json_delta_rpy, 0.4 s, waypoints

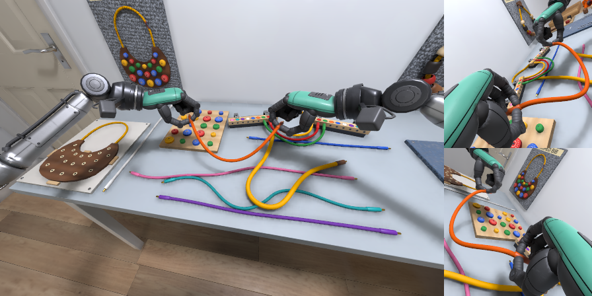R 570 -54 122, 12 43 -89, 52 74 43, 0, tips 17 38 105, 19 56 108, 6 45 63, -10 43 56, -22 42 51. L 574 176 122, 14 -46 -88, -49 73 -46, 0, tips 16 -38 105, 19 -56 108, 7 -45 63, -10 -43 56, -22 -42 51. Base. Head 10 27. Camera 217 16 380, 71 16 -69, 17 -98 -5

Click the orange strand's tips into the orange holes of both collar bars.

{"right": {"position": {"x": 5.8, "y": -37.8, "z": 1.0}, "rotation": {"roll": 5.4, "pitch": -5.7, "yaw": 15.1}, "thumb": {"thumb_x": 4.1, "thumb_y": 23.0, "thumb_z": -16.1}, "index": {"index_x": 4.8, "index_y": -22.9, "index_z": -18.1}, "middle": {"middle_x": 0.0, "middle_y": -0.8, "middle_z": 0.5}, "ring": {"ring_x": -0.1, "ring_y": 0.2, "ring_z": -0.1}, "little": {"little_x": 0.5, "little_y": 0.1, "little_z": 0.3}}, "left": {"position": {"x": 4.2, "y": -67.7, "z": -0.4}, "rotation": {"roll": -4.7, "pitch": -3.9, "yaw": -13.1}, "thumb": {"thumb_x": 5.3, "thumb_y": -23.0, "thumb_z": -16.4}, "index": {"index_x": 5.7, "index_y": 23.0, "index_z": -17.6}, "middle": {"middle_x": 0.0, "middle_y": -0.1, "middle_z": 0.0}, "ring": {"ring_x": -0.1, "ring_y": -0.2, "ring_z": -0.2}, "little": {"little_x": -0.2, "little_y": 0.1, "little_z": 0.4}}, "base": {"forward": 0.0, "left": 0.1, "turn_left": 0.0}, "head": {"pan": 0.1, "tilt": 0.0}}
